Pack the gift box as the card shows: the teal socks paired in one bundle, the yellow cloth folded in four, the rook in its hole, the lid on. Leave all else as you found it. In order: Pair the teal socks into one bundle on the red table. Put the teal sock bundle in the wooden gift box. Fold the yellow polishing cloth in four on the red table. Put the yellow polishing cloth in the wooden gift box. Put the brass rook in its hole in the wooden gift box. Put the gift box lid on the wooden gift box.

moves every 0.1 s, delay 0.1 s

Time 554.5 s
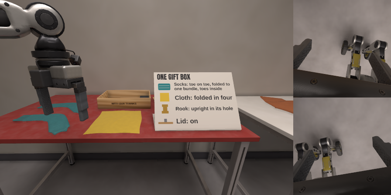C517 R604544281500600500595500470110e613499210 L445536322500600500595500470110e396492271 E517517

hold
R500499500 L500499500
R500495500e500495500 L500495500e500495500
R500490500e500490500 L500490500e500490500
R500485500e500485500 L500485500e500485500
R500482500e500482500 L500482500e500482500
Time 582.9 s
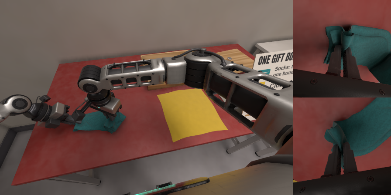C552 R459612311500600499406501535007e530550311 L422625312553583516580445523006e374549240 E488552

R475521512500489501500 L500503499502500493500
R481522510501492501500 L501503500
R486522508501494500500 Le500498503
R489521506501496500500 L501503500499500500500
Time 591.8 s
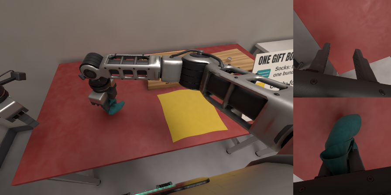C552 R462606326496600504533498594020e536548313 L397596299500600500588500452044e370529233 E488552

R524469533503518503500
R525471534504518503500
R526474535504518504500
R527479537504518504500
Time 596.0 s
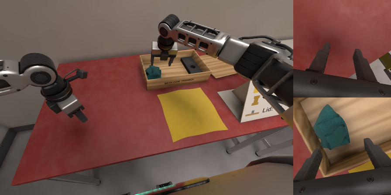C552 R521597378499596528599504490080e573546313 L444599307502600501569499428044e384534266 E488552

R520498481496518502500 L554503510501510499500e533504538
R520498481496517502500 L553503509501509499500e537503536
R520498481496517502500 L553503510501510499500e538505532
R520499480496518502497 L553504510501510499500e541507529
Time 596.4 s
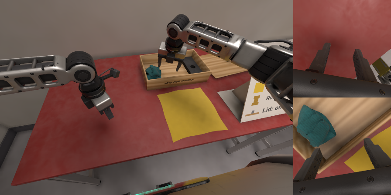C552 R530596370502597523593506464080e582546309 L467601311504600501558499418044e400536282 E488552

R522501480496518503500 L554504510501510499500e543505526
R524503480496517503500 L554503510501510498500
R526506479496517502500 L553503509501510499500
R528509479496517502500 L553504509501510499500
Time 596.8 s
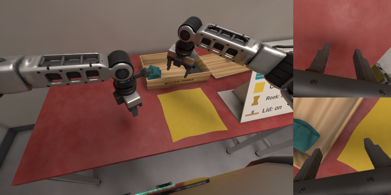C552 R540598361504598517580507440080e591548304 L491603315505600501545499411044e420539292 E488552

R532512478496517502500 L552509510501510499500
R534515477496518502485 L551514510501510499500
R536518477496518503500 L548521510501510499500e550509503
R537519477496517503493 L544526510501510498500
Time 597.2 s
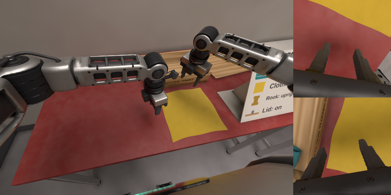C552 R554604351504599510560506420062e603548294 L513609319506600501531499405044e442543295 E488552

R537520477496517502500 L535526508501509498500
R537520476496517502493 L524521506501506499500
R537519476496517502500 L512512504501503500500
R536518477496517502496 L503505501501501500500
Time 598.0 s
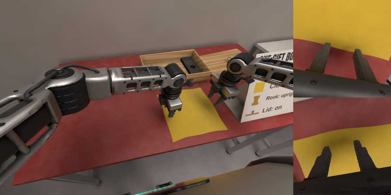C552 R580618334500600500522500402044e618542275 L525618321508600502521500402044e455548292 E488552

hold
hold
R502509501 L502509502500501500500
R503518501500501500500 L503518503
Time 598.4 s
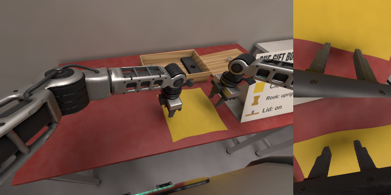C552 R581619334500600500521500402044e618543276 L525619322508600502521500402044e456548292 E488552

R503520500 L503520502
R502517500 L502516501
R501514500e498502503 L501513500
R500511500 L500511500
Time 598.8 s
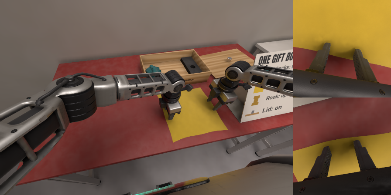C552 R582627334500600500521500402044e617545276 L526626322508600501520500402044e459552290 E488552

R500505501 L500506500
R499503500500500500490 L499504500500501500490
R499503500500500500490 L499504500500501500490
R498503500500500500490 L498504500500500500490
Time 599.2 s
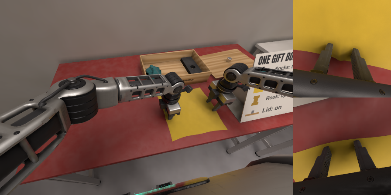C552 R582627334500600500520500402035e617545277 L526627322508600502519500402035e460553290 E488552

R498503500500500500490 L498504500500500500490
R498503500500500500490 L497504500500500500490
R498503500500500500490 L497504500500500500490
R498503500500500500490 L497504501500499500492
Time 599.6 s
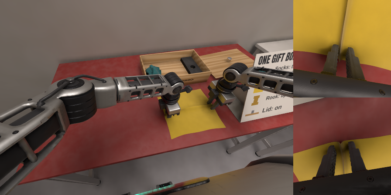C552 R581627334501600500520500402023e616546278 L526627322509600502519500402015e459553290 E488552

R498503499500500500490 L497504501499499501492
R498503499500500501493
R499503499500500501493 L498504499500500500500
R500503500500500500500 L498504499500500500495
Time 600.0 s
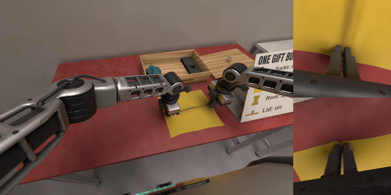C552 R581627334500600500520500402004e616545277 L525627322508600502520500402006e458553290 E488552

hold
hold
R500501500 L499502500
R502489498 L501490498
R504475494500500500495 L503476494
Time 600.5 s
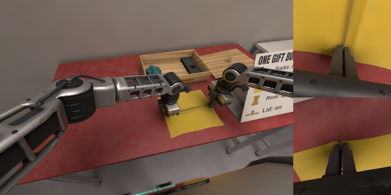C552 R581627334500600500520500402003e617545277 L525627322508600502520500402002e458552290 E488552

R502465482 L502466482e487480508
R499463469 L499463469
R498463462 L497463462
R498464460 L497464460
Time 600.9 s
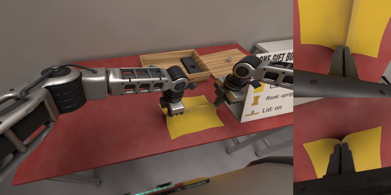C552 R581612324501600501520501402002e623533267 L525612312508600502520500402002e451544294 E488552

R498465460 L497465460
R497467462 L497466462
R497476470 L497476470
R497489482 L497489482e498493501
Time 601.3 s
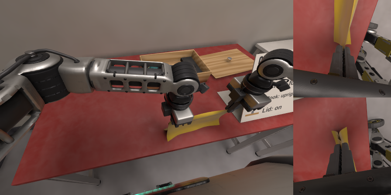C552 R580597308501600501520501402002e626520255 L524597296508600502520500402002e447539295 E488552

R496505501 L496504501e497497501
R495515517 L495515517e496503500
R494516529 L494516529e495507499
R493512534 L493513534
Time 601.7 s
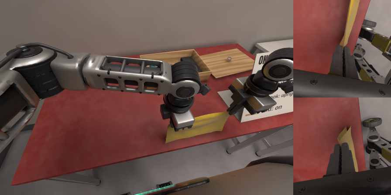C552 R578599310500600500520500402002e625526261 L522599298508600501520500402002e445539295 E488552

R492514535 L492515535
R492519535 L492519535
R493524535 L493523534
R493526533 L494526533
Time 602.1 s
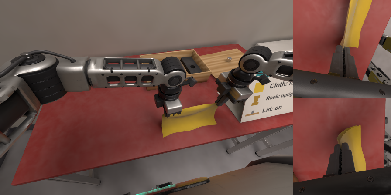C552 R575607325500600500520500402002e620539273 L519607314508600501520499402002e445543295 E488552

R493527532 L493528532
R493528532e481520524 L493528532
R493527532 L493526531
R494523531 L494524529
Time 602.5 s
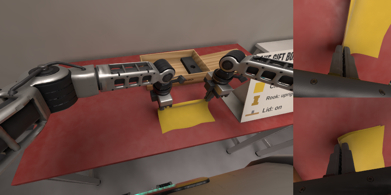C552 R572619339500600500520500402002e611548284 L516619328508600501520499402002e451549293 E488552

R495518526 L495518526
R496512522 L496512523
R496506518 L497506518
R497501514500500500526 L497501514501500500526
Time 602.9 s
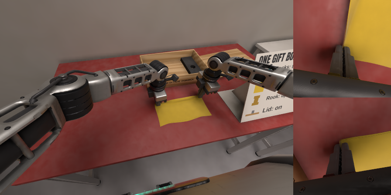C552 R570626350500600500520500402002e604554290 L514626339508600501520499402002e459552290 E488552

R498499508 L498499508
R499499502
R500499500 L500499500
L500499500
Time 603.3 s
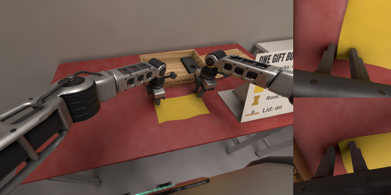C552 R569626353500600500520500402028e603554292 L513626341508600502520500402028e461551290 E488552

hold
hold
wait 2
R497487504500498500500 L499493504
R495475506500495500500 L498485507
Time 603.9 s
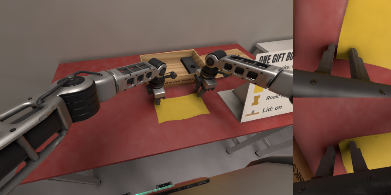C552 R569625353500600500521500402028e602553292 L513625341508600502520500402028e461551290 E488552

R491476500500489500500 L497476504
R489484491500484500500 L493471498500499500500e479483510
R488488488500482500500 L482471489499496501500e461482510
R488490488500482500500 L470476481499493501500e449486508
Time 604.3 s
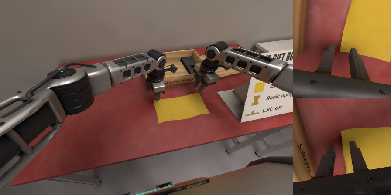C552 R565616352500600500538500408028e604551292 L511615342508600502521500402028e451544294 E488552

R488490487500482500500 L462483475499492501500e442490502
R488489487500482500500 L457488472499491501500e441491496
R488490487500481500500 L454492470499490501500
R488491487500481500505 L454493471498490501500
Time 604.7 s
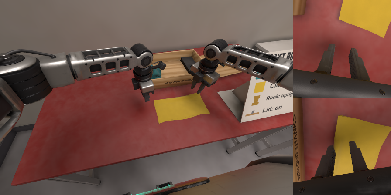C552 R560611347500600501562500422028e605549291 L493607331506600503534500406028e426540293 E488552

R489495489500481500500 L455493471498490501500
R490498491499481500509 L455492471498490501500
R490501492499481500500 L454492470499491502500e454490477
R490503493500481500506 L454493471499491502500
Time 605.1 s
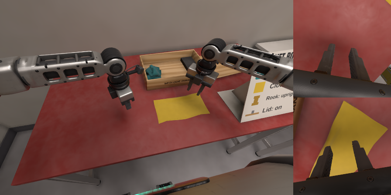C552 R555610342500600500582500443039e605549291 L474604319505600502547499412028e405537285 E488552

R491503493500481500500 L454493471498490501500
R491504493500481500505 L454493471498490501500
R491504493500481500500 L454492471499490502500
R491504493500482500506 L454492471499490502500
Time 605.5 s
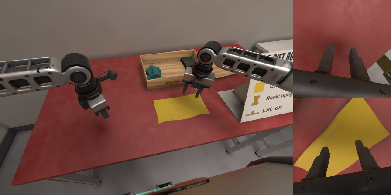C552 R551611339500600500595500469050e605550292 L454600306502600501559500419028e387535270 E488552

R491503493500482500500e498498503 L455493471498490501500
R491503493500481500505 L455493471498490501500
R492503493500481500500 L461494475499492501500
R492504493500481500504 L471495481499494501500
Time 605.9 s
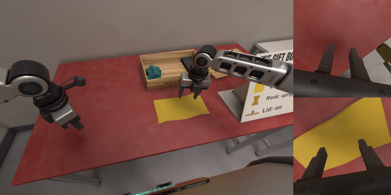C552 R547613336500600500600500498061e604550292 L434597294501600500571500429028e374532250 E488552

R492503495500484500500 L483497489
R494502496500488500500 L494499496500499501500
R497501498500493500500 L499500500
R499501499
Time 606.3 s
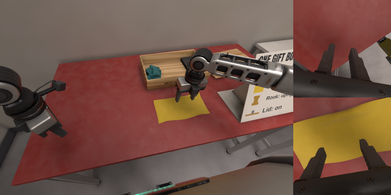C552 R544614334500600500598500519064e603550293 L428596290500600500573500432028e372531244 E488552

hold
hold
R499513497500501500500
R498525495500502500500
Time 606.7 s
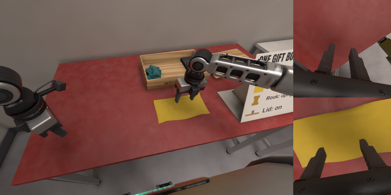C552 R544616333500600500598500520064e603551293 L428596290500600500573500432028e373531245 E488552

R498527495500502500500
R498523497500502500500
R499518498
R500513500
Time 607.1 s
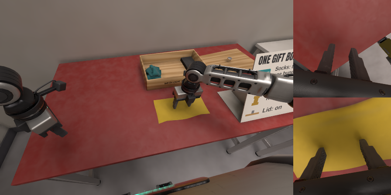C552 R543626332500600500599500517064e601555292 L428596290500600500573500432028e373531245 E488552

R500507501
R499503501500500500486
hold
R500503501500500500490
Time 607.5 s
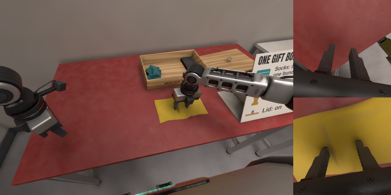C552 R543627332500600500599500517051e601556293 L428596290500600500573500432028e373531245 E488552

R500503502500500500490
R500503502500500500490
R501503502500500500490
R501503501500500500490
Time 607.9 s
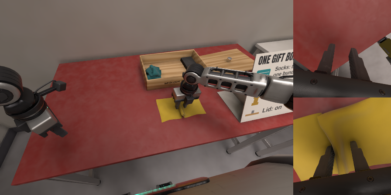C552 R543627333500600500599500517031e600556293 L428596290500600500573500432028e373531245 E488552

R501503502500500500490
R501503501500500500490
R500503501500500500490
R500503501500500500494
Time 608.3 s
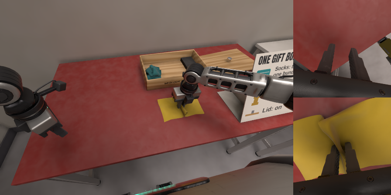C552 R543627333500600500599500517012e600556293 L428596290500600500573500432028e373531245 E488552

R500503501500500500494
hold
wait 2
R501489500
R502473501
